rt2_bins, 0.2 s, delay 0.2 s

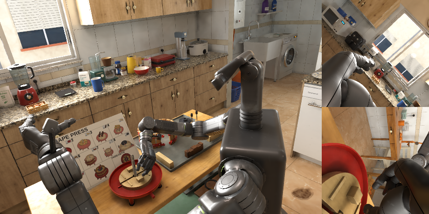R 459 -35 940, 36 58 -73, -86 52 -1, 18, tips 15 24 125, 15 70 126, 6 43 74, -10 41 65, -22 40 58. L 543 263 1353, 36 -93 2, -92 -36 -16, 96, tips 15 12 123, 21 -106 124, 4 -106 125, -13 -107 122, -28 -104 102. Base. Camera 13 671 1622, 37 -83 -41, -93 -36 -10

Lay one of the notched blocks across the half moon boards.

0 119 124 132 128 128 128 208 128 128 128 128 128 128 128 128 128 128 128 128 129 128 128 128 128 128 128 128 128 0 128 128 128 128 128 128 128 128 128 128 128 128 128 128 128 128 128 128
